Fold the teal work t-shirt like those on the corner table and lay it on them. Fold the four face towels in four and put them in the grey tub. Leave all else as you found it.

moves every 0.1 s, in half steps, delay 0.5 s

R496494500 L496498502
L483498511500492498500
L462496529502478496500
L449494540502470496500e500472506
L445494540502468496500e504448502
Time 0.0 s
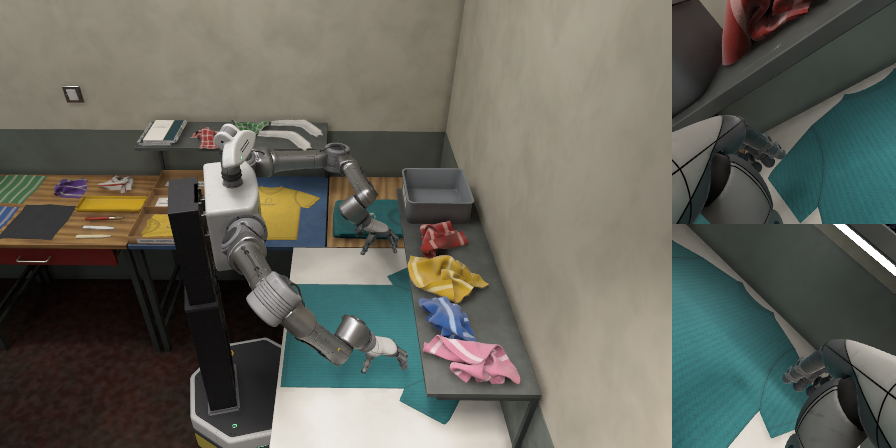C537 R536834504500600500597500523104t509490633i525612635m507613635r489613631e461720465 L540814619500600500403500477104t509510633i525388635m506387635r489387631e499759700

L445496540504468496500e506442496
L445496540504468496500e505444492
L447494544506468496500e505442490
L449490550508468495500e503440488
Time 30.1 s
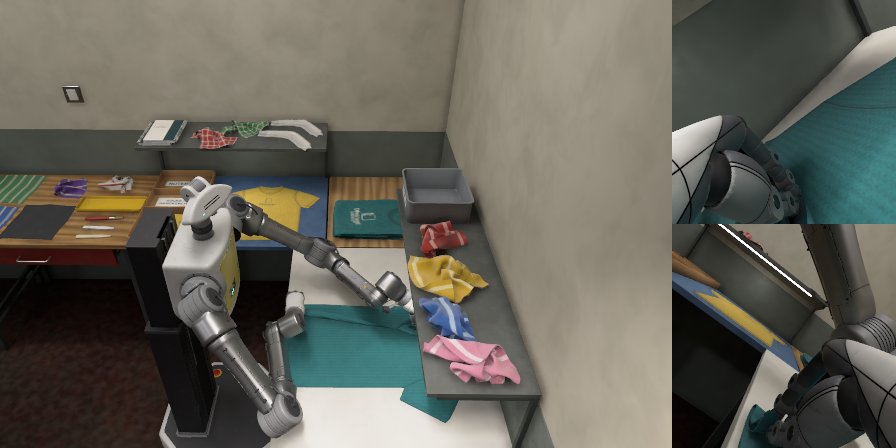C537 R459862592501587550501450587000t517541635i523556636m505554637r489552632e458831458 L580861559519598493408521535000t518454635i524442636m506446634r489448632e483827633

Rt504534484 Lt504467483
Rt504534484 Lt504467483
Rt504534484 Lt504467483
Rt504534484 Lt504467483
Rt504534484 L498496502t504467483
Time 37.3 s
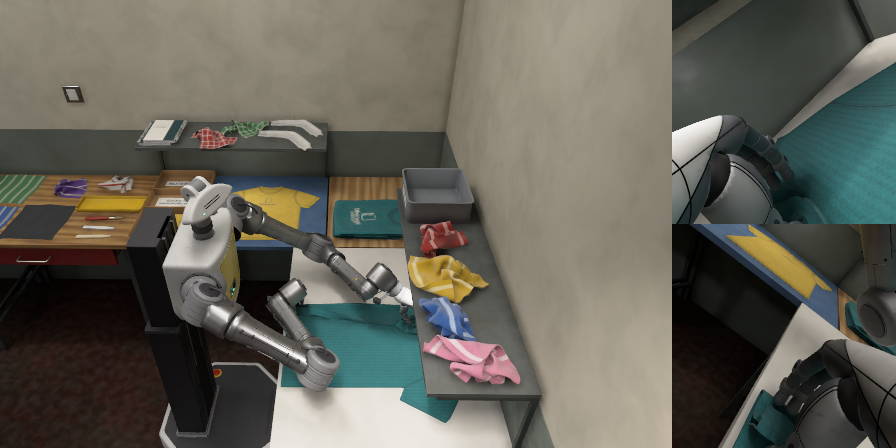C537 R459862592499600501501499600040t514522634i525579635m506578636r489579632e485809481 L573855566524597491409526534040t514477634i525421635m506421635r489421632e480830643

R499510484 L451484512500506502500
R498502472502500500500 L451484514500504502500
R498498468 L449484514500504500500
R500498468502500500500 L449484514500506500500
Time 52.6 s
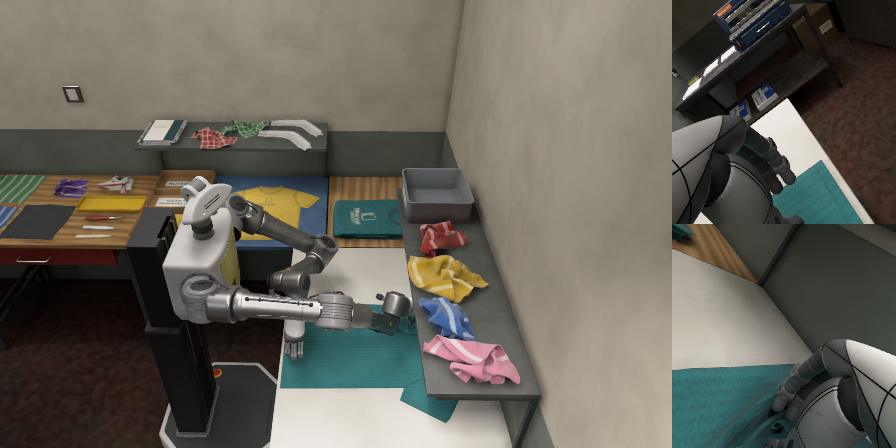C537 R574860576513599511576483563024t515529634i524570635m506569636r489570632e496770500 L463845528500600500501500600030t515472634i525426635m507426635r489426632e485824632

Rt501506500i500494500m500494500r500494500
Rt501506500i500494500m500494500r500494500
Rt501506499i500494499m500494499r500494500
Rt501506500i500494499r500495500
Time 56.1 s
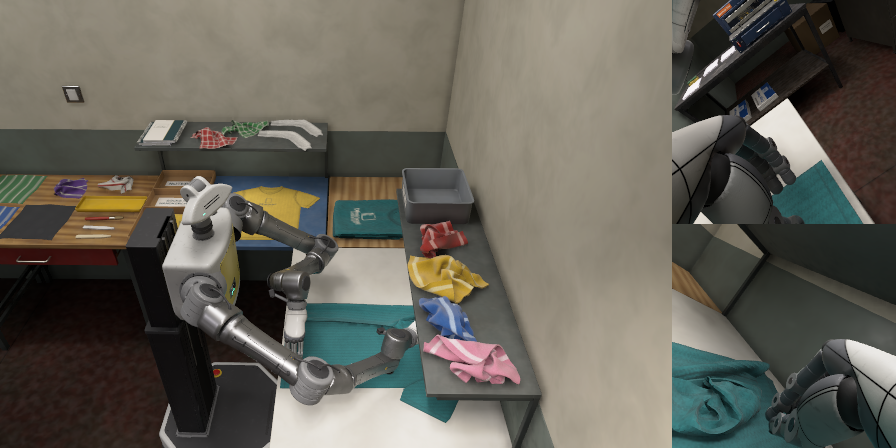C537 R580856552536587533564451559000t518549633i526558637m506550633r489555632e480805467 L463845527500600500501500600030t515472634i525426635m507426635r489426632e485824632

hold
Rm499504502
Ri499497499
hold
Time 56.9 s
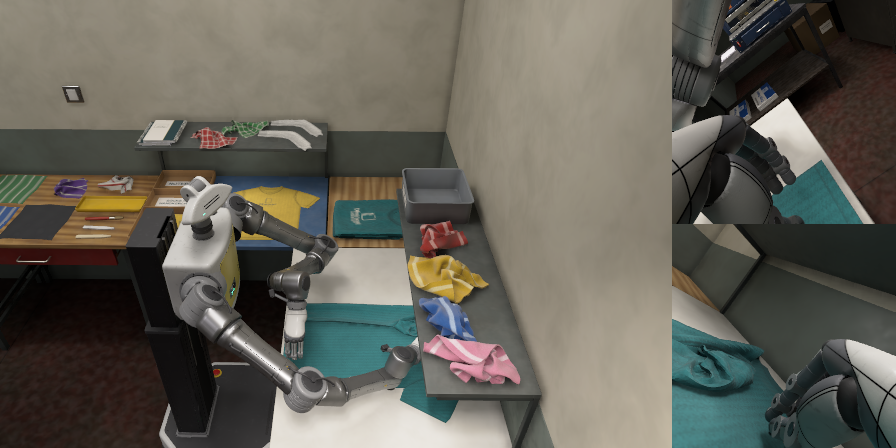C537 R583862544538585537561447559000t518548633i526557636m505551634r489555632e476815468 L463845527500600500501500600030t515472634i525426635m507426635r489426632e485824632

hold
R487476519496502502500t500501500i500500499m500501500r500502500
R478456534492504507500t499491501i501510502m501509501r500508500
R473450540492504507500t497482501i501517501m501516501r500516500
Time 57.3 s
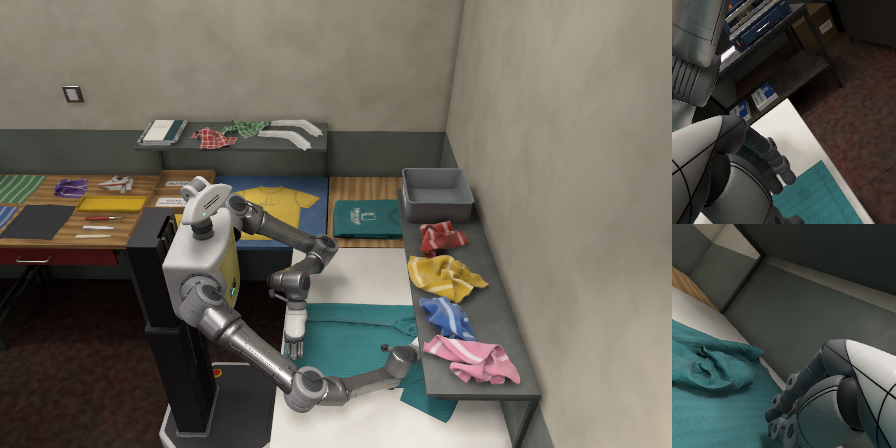C537 R583862544538585537561447559000t518546633i526556636m505555635r489555632e476815468 L463845527500600500501500600030t515472634i525426635m507426635r489426632e485824632

R473458544493504509500t497480500i500513499m500519500
R478474552491504511500t498487500i499512499r500509499
R482486559489504511500i499507499m500506499r500507500
R483494565489504511500t500499500i499504500r500505500
R483494565491504511500e541424569
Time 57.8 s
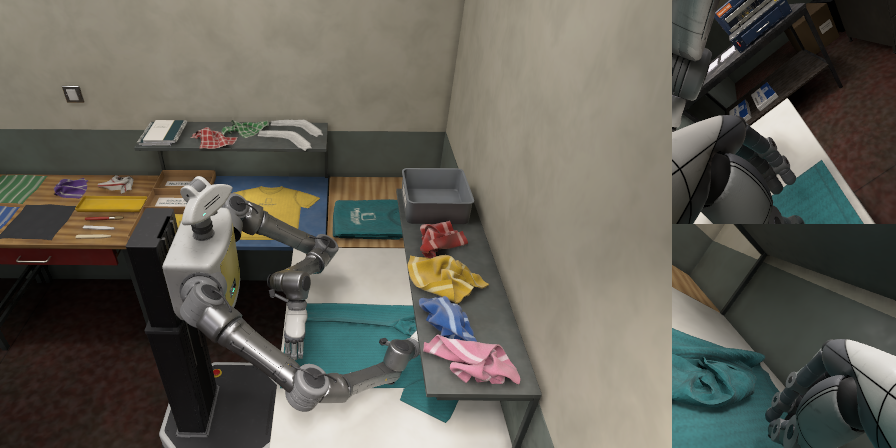C537 R581858547537586535563450559000t518544633i526559636m506558636r489558632e478808466 L463845527500600500501500600030t515472634i525426635m507426635r489426632e485824632

R481494566491504511500e535426574
R484492559489504511500i499499499e532432578
R489496537
R495496512t500501501
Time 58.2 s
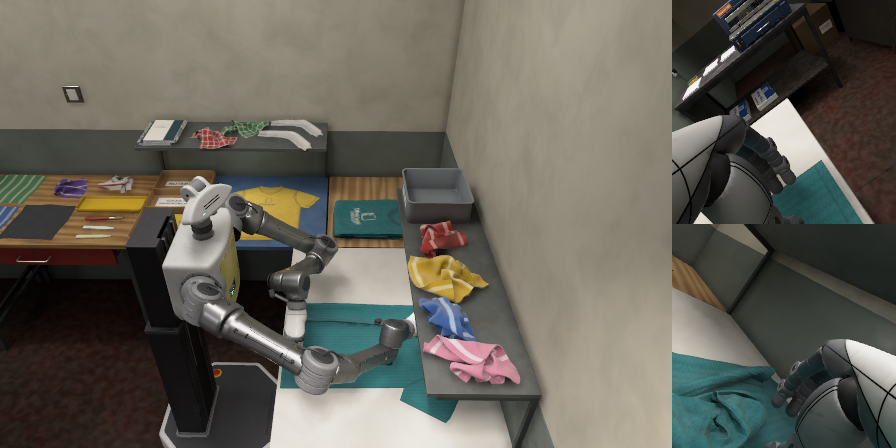C537 R576852558531591528568458560035t514525634i526576636m506576635r489573631e486791469 L463845527500600500501500600030t515472634i525426635m507426635r489426632e485824632

R496498500
hold
hold
hold
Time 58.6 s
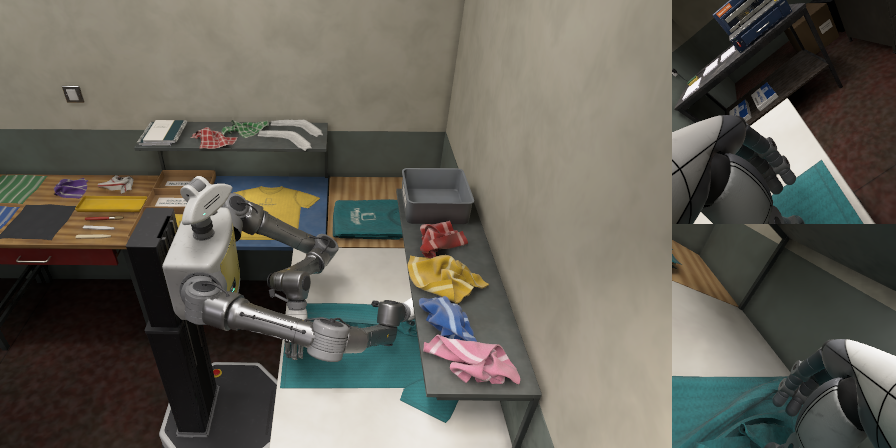C537 R573852571525595521573467560035t514525634i525576636m506576635r489576631e493775483 L463845527500600500501500600030t515472634i525426635m507426635r489426632e485824632

R501514514491500511500
R506528522483500521500
R510530523481500521500
R507530518481500517500
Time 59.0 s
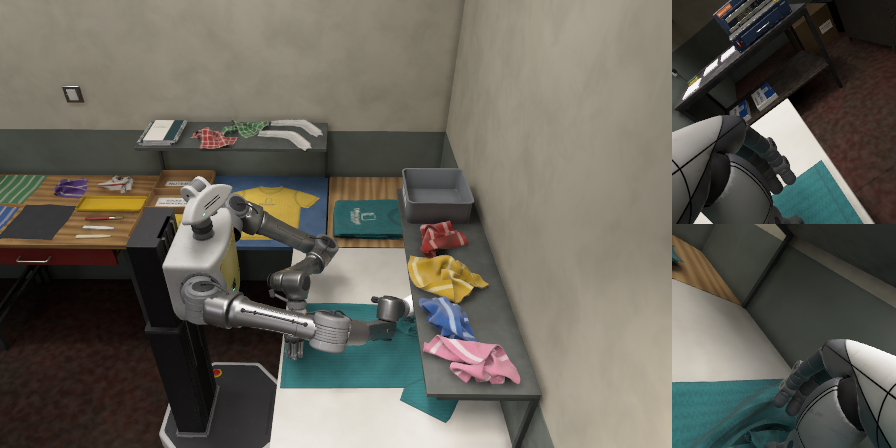C537 R573852573524595520573469560034t514526635i524575635m506576635r489576631e494773485 L463845527500600500501500600030t515472634i525426635m507426635r489426632e485824632

R503532510483502515500
R502530504487502513500
R500518502492500507500
R498504500496500502500
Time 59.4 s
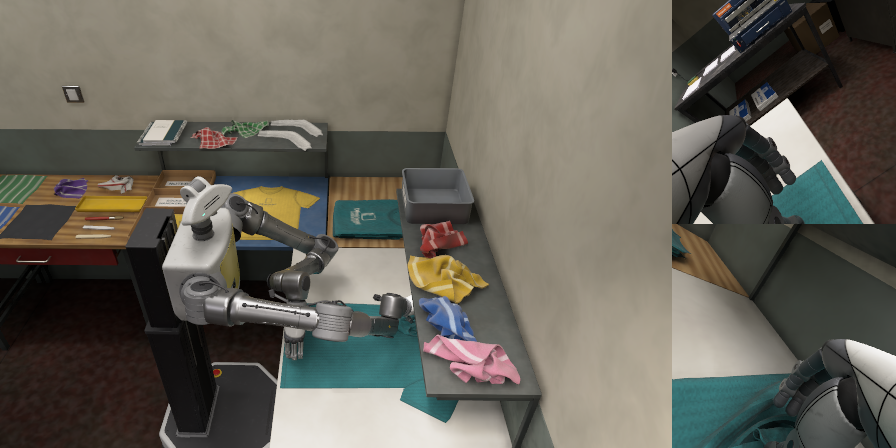C537 R573855575516598515575478562034t514526635i524576635m506576635r489576631e496769494 L463845527500600500501500600030t515472634i525426635m507426635r489426632e485824632

hold
hold
hold
hold
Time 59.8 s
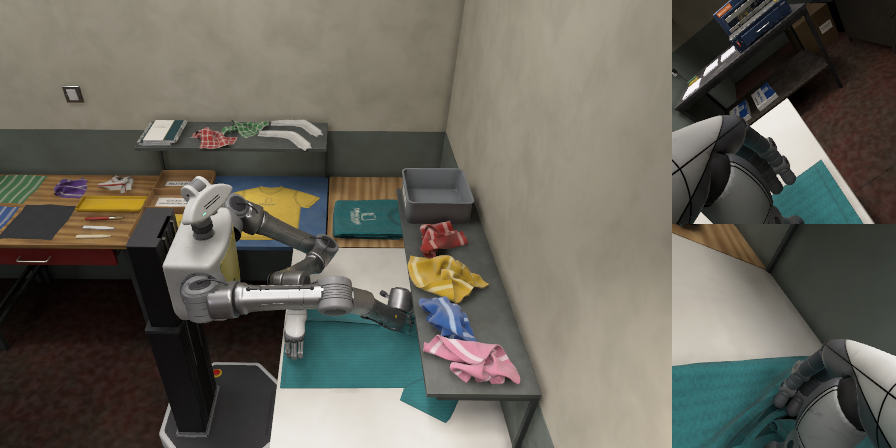C537 R574863576503600504577495563034t514526635i524576635m506576635r489576631e497765512 L463845528500600500501500600030t515472634i525426635m507426635r489426632e485824632

R496500498
hold
hold
hold
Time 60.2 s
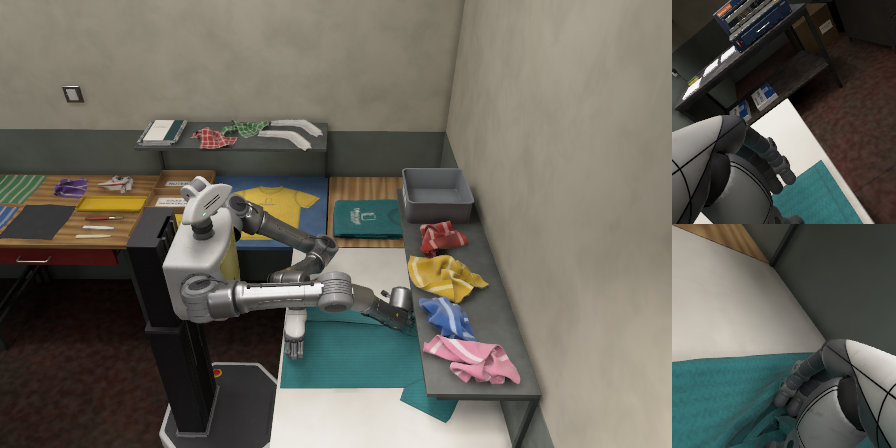C537 R574864577502600502577497563034t514526635i524576635m506576635r489576631e497764514 L463845528500600500501500600030t515472634i525426635m507426635r489426632e485824632

hold
Rt501504500i500499501m500498501r500497500
Rt501506500i500497501m500496501r500495500
Rt501506500i500496500m500495500r500495500
Rt501505500i500494500m500494500r500495500
Rt501505500i500494500m500494500r500495500
Rt501505500i500495500m500494500r500495500
Rt501505500i500494500m500494500r500495500
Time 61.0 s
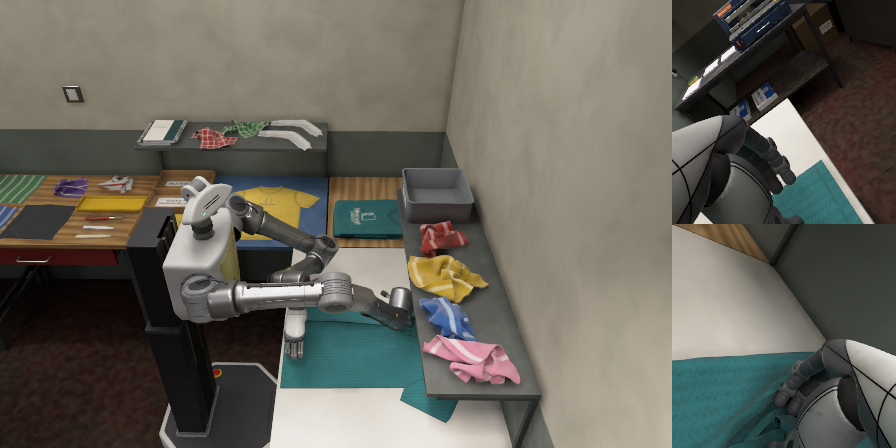C537 R574864576502600502577497563032t515527635i524575635m506576635r489576631e497764514 L463845528500600500501500600030t515472634i525426635m507426635r489426632e485824632

Rt501505500i500494500m500494500r500495500
Rt501505500i500494500m500494500r500495500
Rt501505500i500494500m500494500r500495500
Rt501505500i500494500m500493499r500494500
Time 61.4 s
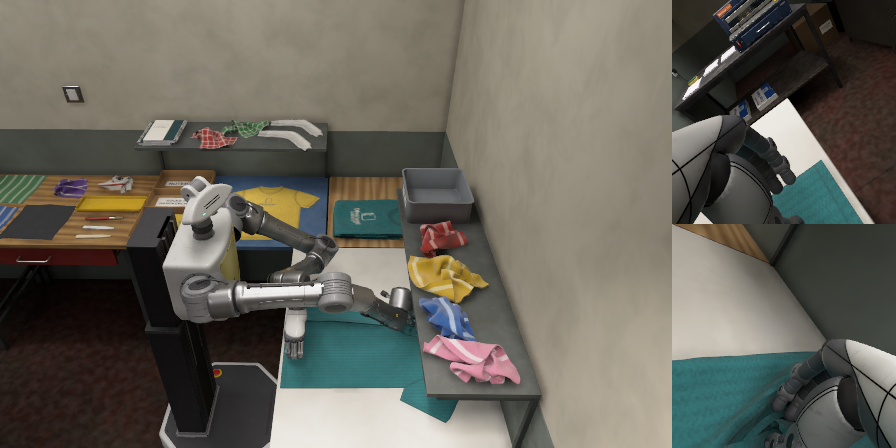C537 R574864576502600502577497563018t516534635i524569636m506569636r489569631e497764514 L463845528500600500501500600030t515472634i525426635m507426635r489426632e485824632

Rt501505500i500493499m500493499r500494500
Rt501506500i500493499m500493499r500494500
Rt501508499m500497499r500495500
Rt502520493i497489496m499493496
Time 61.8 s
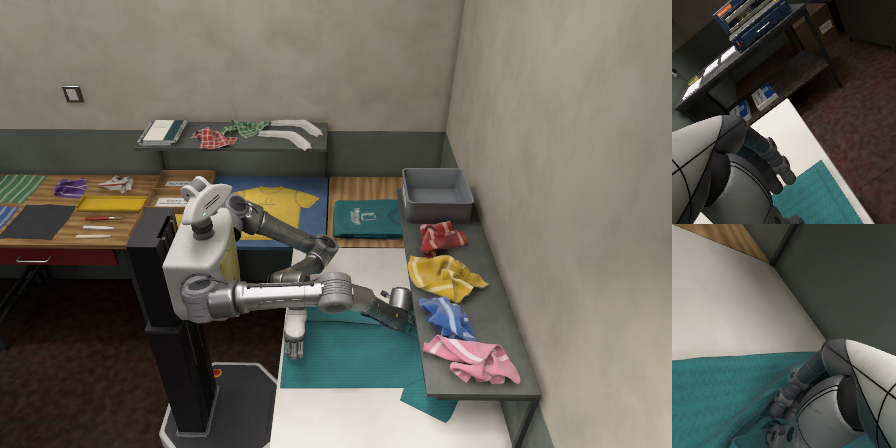C537 R574864576502600502577497563005t517540635i525562636m506561636r489562632e497764514 L463845528500600500501500600030t515472634i525426635m507426635r489426632e485824632

Rt504532486i495482492m499489494
Rt505537481i494478490m499487493
Rt505536482i494479491
Rt504535482i492481491
